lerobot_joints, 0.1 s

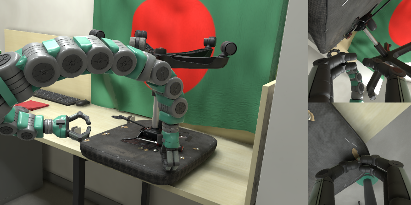R joints 14 19 14 12 -15 24 107, 648 -582 67, 1 0 -100, -76 -65 -1, 1, tips 0 -11 129, 12 9 130, -12 6 130. L joints -9 17 -30 29 6 -30 -100, 680 -235 152, 58 -82 1, 58 42 70, 11, tips 0 15 130, 12 -13 131, -12 -14 131. Camera -406 -931 591, 90 36 -25, 39 -92 7
{"right_j1.pos": 13.7, "right_j2.pos": 19.1, "right_j3.pos": 13.6, "right_j4.pos": 12.2, "right_j5.pos": -14.9, "right_j6.pos": 23.7, "right_j7.pos": 106.7, "right_grip.pos": 1, "right_thumb_x.pos": 0.0, "right_thumb_y.pos": -10.9, "right_thumb_z.pos": 128.5, "right_index_x.pos": 11.5, "right_index_y.pos": 9.2, "right_index_z.pos": 129.8, "right_middle_x.pos": -11.5, "right_middle_y.pos": 5.5, "right_middle_z.pos": 129.5, "left_j1.pos": -9.0, "left_j2.pos": 16.7, "left_j3.pos": -29.8, "left_j4.pos": 29.3, "left_j5.pos": 5.9, "left_j6.pos": -30.3, "left_j7.pos": -100.5, "left_grip.pos": 9, "left_thumb_x.pos": 0.0, "left_thumb_y.pos": 14.7, "left_thumb_z.pos": 129.7, "left_index_x.pos": 11.5, "left_index_y.pos": -13.3, "left_index_z.pos": 130.5, "left_middle_x.pos": -11.5, "left_middle_y.pos": -13.5, "left_middle_z.pos": 131.0}

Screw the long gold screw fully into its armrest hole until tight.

{"right_j1.pos": 11.1, "right_j2.pos": 19.4, "right_j3.pos": 15.2, "right_j4.pos": 11.4, "right_j5.pos": -16.0, "right_j6.pos": 24.3, "right_j7.pos": 137.3, "right_grip.pos": 0, "right_thumb_x.pos": 0.0, "right_thumb_y.pos": -10.1, "right_thumb_z.pos": 128.4, "right_index_x.pos": 11.5, "right_index_y.pos": 7.0, "right_index_z.pos": 129.2, "right_middle_x.pos": -11.5, "right_middle_y.pos": 5.2, "right_middle_z.pos": 129.4, "left_j1.pos": -9.0, "left_j2.pos": 16.7, "left_j3.pos": -29.8, "left_j4.pos": 29.3, "left_j5.pos": 5.9, "left_j6.pos": -30.3, "left_j7.pos": -100.5, "left_grip.pos": 9, "left_thumb_x.pos": 0.0, "left_thumb_y.pos": 14.8, "left_thumb_z.pos": 129.7, "left_index_x.pos": 11.5, "left_index_y.pos": -13.6, "left_index_z.pos": 130.7, "left_middle_x.pos": -11.5, "left_middle_y.pos": -13.6, "left_middle_z.pos": 130.9}
